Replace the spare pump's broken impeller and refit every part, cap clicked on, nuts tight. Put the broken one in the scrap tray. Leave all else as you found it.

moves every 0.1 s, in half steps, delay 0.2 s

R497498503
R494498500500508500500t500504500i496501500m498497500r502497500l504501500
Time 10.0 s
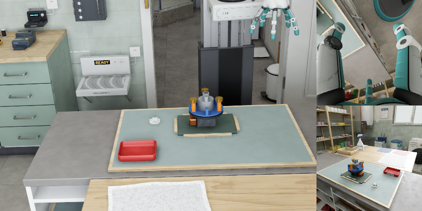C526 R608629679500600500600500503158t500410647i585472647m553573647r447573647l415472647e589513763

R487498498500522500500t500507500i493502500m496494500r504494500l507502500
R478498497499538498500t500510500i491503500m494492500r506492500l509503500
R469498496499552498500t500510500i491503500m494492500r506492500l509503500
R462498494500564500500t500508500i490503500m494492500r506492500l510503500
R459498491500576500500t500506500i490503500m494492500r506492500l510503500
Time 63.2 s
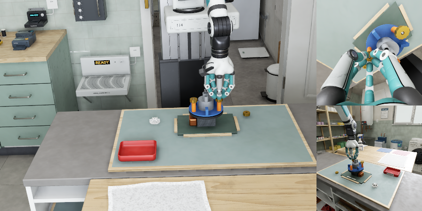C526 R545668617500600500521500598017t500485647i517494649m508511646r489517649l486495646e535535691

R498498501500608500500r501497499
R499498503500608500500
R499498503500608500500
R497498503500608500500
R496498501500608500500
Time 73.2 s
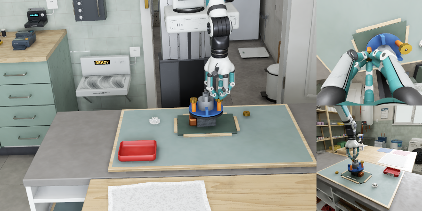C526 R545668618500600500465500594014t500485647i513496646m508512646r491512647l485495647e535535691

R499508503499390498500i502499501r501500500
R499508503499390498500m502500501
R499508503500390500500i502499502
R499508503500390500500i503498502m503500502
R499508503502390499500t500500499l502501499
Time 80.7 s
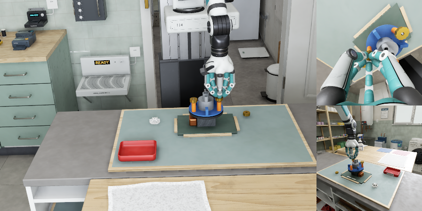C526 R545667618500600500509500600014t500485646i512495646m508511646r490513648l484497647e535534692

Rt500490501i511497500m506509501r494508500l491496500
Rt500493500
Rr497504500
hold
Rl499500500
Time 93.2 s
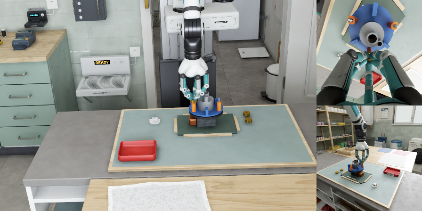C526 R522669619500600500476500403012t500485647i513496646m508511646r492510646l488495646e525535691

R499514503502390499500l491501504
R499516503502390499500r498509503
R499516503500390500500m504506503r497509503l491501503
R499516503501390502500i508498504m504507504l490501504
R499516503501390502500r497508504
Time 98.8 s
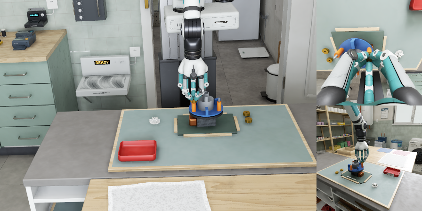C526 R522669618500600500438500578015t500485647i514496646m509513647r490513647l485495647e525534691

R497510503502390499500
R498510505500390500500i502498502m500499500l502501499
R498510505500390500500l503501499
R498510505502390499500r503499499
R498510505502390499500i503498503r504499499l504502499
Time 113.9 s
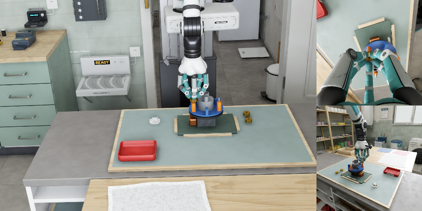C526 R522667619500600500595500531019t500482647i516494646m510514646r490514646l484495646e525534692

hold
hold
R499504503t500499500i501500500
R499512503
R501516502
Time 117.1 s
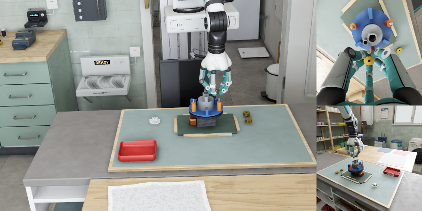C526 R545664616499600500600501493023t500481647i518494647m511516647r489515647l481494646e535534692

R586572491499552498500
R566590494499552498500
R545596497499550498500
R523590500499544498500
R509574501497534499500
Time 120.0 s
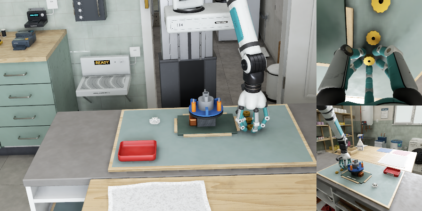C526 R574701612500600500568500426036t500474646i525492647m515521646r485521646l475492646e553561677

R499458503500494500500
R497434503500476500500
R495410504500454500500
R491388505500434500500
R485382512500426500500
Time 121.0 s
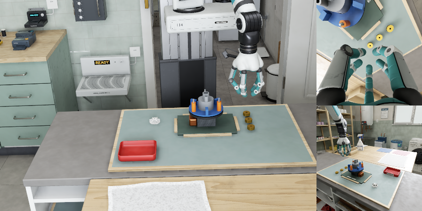C526 R569664616500600499599500488036t500474646i525492647m515521646r485521646l475492646e547537691

R495496504501496502500
hold
hold
Rt500498501i502499501m501501501r499501501l498499501
Rt500486505i520494505m509512505r492512505l482494505
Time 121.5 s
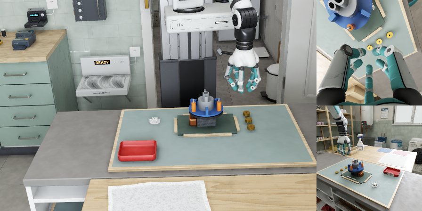C526 R566662617500600500600500497036t500474646i525492647m515521646r485521646l475492646e545534693

Rt500464506i546485504m522530506r479530506l453485505
Rt500450501i566479493m530542501r470542501l434478494
Rt500453495i566479479m529539495r471540495l433478479
Rt500471494i544486479
hold
Ri509497492r497504498l491497492
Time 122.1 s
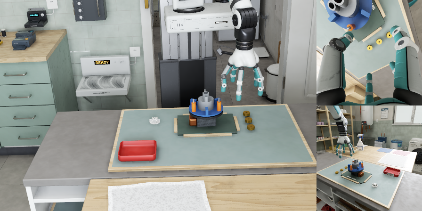C526 R566662618500600500600500497135t500423650i589471645m544561651r456561651l410471645e545535693

Rm501502499
hold
R495498504t500507500m498498500r501498500
R491498505t500511500m496495500r504495500
R490498508t500512500m495493500r505493500
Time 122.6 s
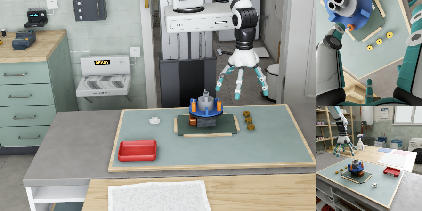C526 R566662618500600500600500497158t500410647i612464629m553572647r447573647l388464630e545535693

R488498508t500509500m494492500r506492500
R484498510t500506500m494492500r506492500
R481498513t500504500m494492500r506491500
R479496514t500504500m494491500r506491500
R479496514t500505500m493491500r506491500
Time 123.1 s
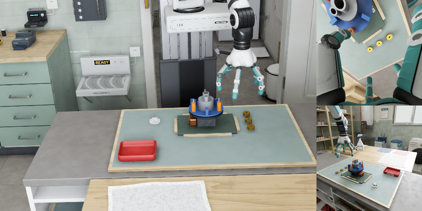C526 R564662619500600500600500497136t500426647i612464629m545562647r455562647l388464630e544533694

R478498516t500506500m493491500r507491500
R476498517500498500500t500507500m493491500r507491500
R472498518t500507500m494491500r507491500
R469498519t500508500m494491500r507491500
R467498522t500508500m493491500r507491500
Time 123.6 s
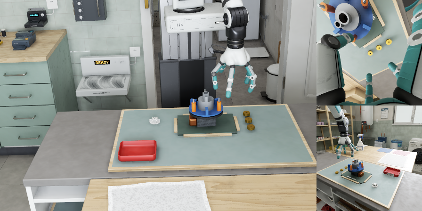C526 R559662623500600500600500497108t500434647i612464629m535549647r465549647l388464630e541531696

R467498522t500508500m493491500r507490500
R467498522t500508500m493490500r507490500
R467498522t500509500m493490500r507490500
R467498522t500510500m493490500r507491500
R466498523500498500500t500511500m493491500r507491500
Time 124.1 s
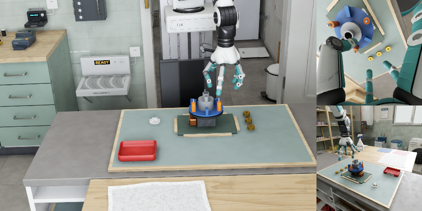C526 R551662628500600500600500498077t500447647i612464629m525535647r475535647l388464630e537528699

R467498522t500511499m493491499r507491499
R471498521t500511499m493491499r506490499
R472498518t500511500m497495500r503495500
R474498517t500511500m497496500r503496500
R478498516t500511500
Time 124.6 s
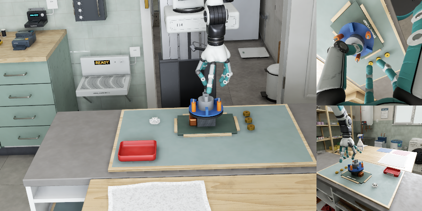C526 R543662633500600500600500499043t500463646i612464629m515521647r485521647l388464630e534525702

R480498516t500502499m498497499r502498499l499500499
R481498513t500503498i499500501m497495498r503495498l501500501
R483500512t500502500i501500500m500499500r500499500l499500499
R484500510m501501501r499501501
R486498509t500503501m501502501
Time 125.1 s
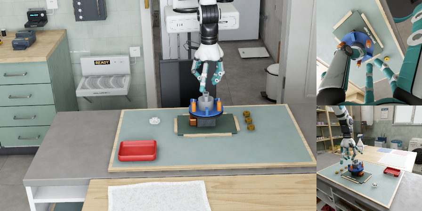C526 R537662637500600500600500499027t500475646i612464629m512516646r488516646l389464631e532523705

R488498508t500501499i499500501m499499499r501499499
R490498508t500501500m500501500r500501500l497499497
R493504505
R495520504t500501501
R497534503
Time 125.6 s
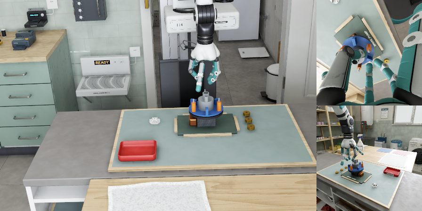C526 R534662638500600500600500499025t500478646i613463629m512516646r488516646l389464631e530523705

R499538503
R498534501
R499532503
R499528503
R499526503
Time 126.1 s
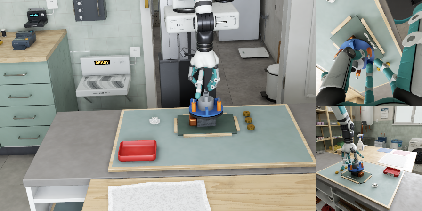C526 R534669639500600500600500499026t500479647i613463629m512517646r488517646l389464631e530526700

R499520503
hold
R498500501
hold
hold
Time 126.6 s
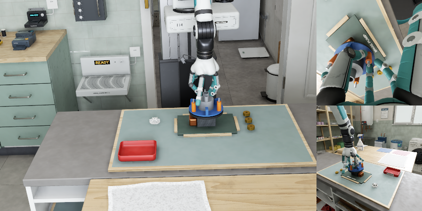C526 R534677639500600500600500499026t500479647i613463629m512517646r488517646l388464631e531530696

Rt500503500m499498500r501498500l499499499
Rt500505500m498496500r502496500
Rt500505500m497496500r503496500
Rt500505500m497496500r503496500l499500499
Rt500505500m497496500r503496500
Rt500505500m497496500r503496500
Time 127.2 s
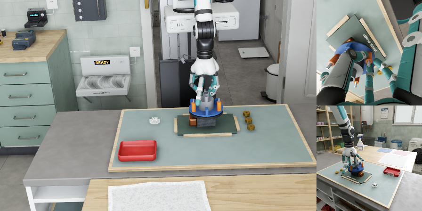C526 R534677639500600500600500499018t500483647i613463629m510514647r490514647l388463630e531530696

Rt500502499m499499499r501499499
Rt500505497i499500501m498497497r502497497l499500499
Rt500508495i496501503m496494496r504494496l502501502
Rt500509494i493502506m495493495r505493495l505502504
R499490503m495494496r505493496l507502506
R499472503t500508495i494502505l506502505
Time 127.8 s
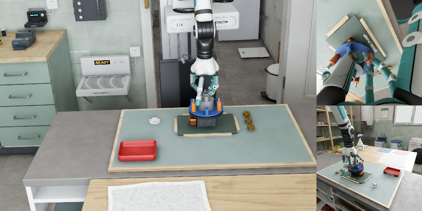C526 R534677639500600500600500499012t500487647i611464631m509512646r491512647l390464632e531530696

R499454503i494502505r505494496l506502505
R499444503i494502505
R501442502i494502504
R505448502i497501502
R518458502
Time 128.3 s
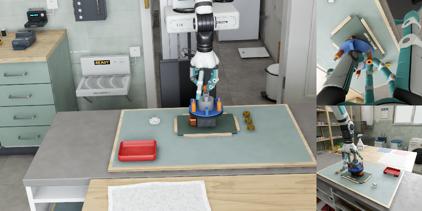C526 R534668639500600500600500499011t500487646i602467638m508511646r491512646l399467639e530525702

R546470503t500508496i497501502
R575480503
R603490502
R616500504
R620514504
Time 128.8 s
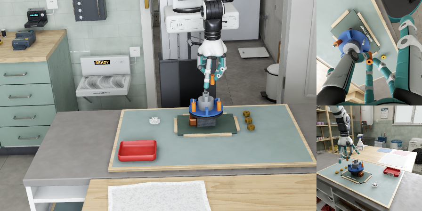C526 R541659639500600500600500499012t500487646i598468641m508511646r492512646l400468640e534521708

R618530505
R611548503
R597568504
R575590503
R554600502
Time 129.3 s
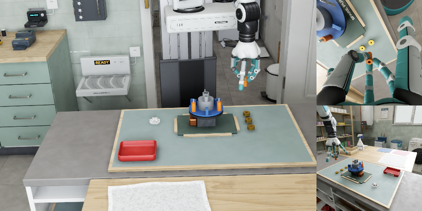C526 R575665639499600500600501499012t500487646i596469642m508511646r492512646l400468640e549527703

R530598502
R514584504
R503562503
R501540502
R498524501
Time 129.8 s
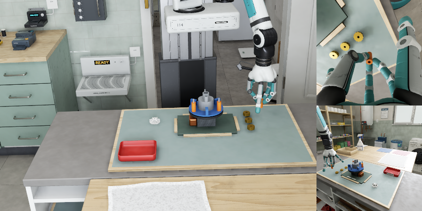C526 R589689640499600501600501499012t500487646i596469643m508511646r492512646l400468640e561543692

R496514501
R497506503
hold
hold
Rt500507496m495496497r505495497
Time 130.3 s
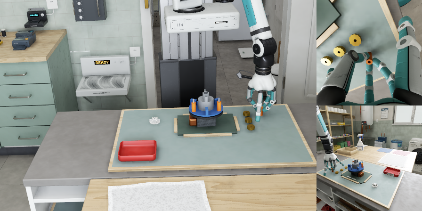C526 R589696640500600500600500499011t500487646i596469643m508511646r492511646l400468640e562548689

Rt500503499m498498499r502498499
Rt500499500m501500500r499500500
Rm501500500
Rm501501500r500501500
Rt500499500r500501500
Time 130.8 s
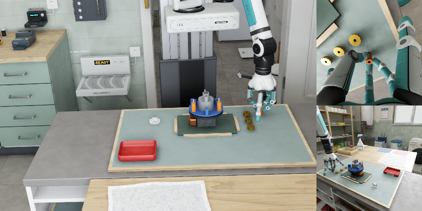C526 R589696640500600500600500499013t500486647i596469643m509512646r491512647l400468640e563548689

Rt500498500m501502500r499502500
R498498501t500493500i504499497m503505500r497505500l497499498
Rt500494500i509497494r497504500l494498495
Ri513496490m502503500l491497493
Rt500499500i511496491
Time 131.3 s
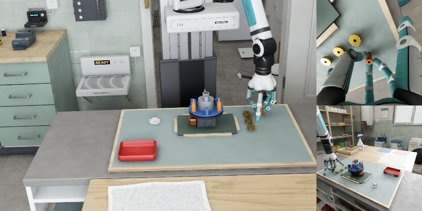C526 R589696640500600500600500499019t500483647i596469642m511514646r490514647l399467639e563548689

Ri507498494
Rl496499497
Ri506498494l496499497
Ri503499497l496499496
R499486503i503499497l497499497
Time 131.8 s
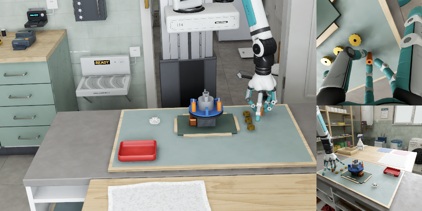C526 R589696640500600500600500499026t500479647i609464632m512517646r488517647l391465633e563548689

R499472503i502499498l497499497
R496450501500496500500i503499497
R492430501500492500500
R481408494500486500500
R466394487500482500500l497499497
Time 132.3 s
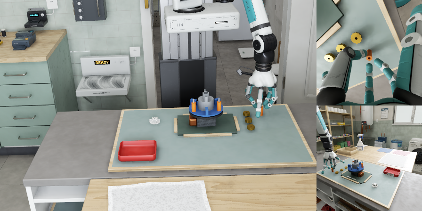C526 R589691640500600500600500500026t500479647i611464631m512517646r488517647l389464631e561544691

R442400474500480500500
R419416463500480500500
R401440454502480499500
R393462449502480499500
R388482448501480502500
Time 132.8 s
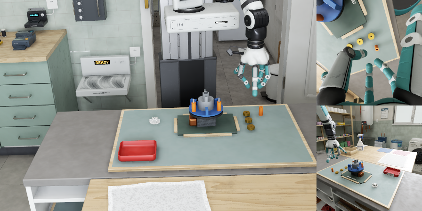C526 R578666634500600499599500516026t500479647i611464631m512517646r487517647l389464631e550530700

R391494449499480503500
R409506458499484503500
R429516468500488500500
R457528481500492500500
R481536494498496501500
